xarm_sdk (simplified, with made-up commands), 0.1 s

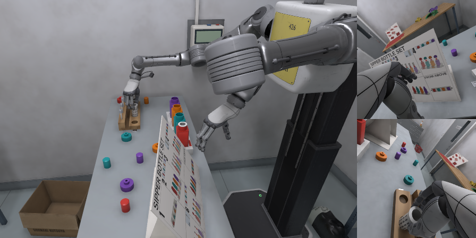R 714 -398 90, 0 0 -100, 50 87 0, 28, tips 14 25 134, 26 70 136, 7 69 136, -11 43 71. L 403 139 207, 0 0 -100, -94 -34 0, 104, tips 9 10 133, 25 -112 135, 6 -113 135, -11 -113 131. Base. Camera 623 790 696, -12 -85 -51, -99 14 1
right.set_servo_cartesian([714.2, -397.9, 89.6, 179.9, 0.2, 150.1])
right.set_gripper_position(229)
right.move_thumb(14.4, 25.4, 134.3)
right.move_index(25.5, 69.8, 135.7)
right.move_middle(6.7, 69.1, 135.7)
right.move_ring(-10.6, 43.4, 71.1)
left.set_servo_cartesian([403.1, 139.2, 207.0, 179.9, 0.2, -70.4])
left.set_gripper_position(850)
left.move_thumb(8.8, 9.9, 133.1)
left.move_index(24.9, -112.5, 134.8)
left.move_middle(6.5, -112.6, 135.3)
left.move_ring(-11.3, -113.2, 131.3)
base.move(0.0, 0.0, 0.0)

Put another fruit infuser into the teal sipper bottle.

right.set_servo_cartesian([714.8, -398.8, 112.9, 180.0, 0.2, 150.1])
right.set_gripper_position(86)
right.move_thumb(15.4, 41.4, 130.3)
right.move_index(24.5, 63.8, 133.7)
right.move_middle(6.7, 63.1, 132.7)
right.move_ring(-10.6, 43.4, 68.3)
left.set_servo_cartesian([403.1, 139.1, 207.0, 179.9, 0.1, -70.4])
left.move_middle(6.5, -112.5, 135.3)
left.move_ring(-11.4, -113.2, 131.3)
base.move(0.0, 0.1, 0.0)
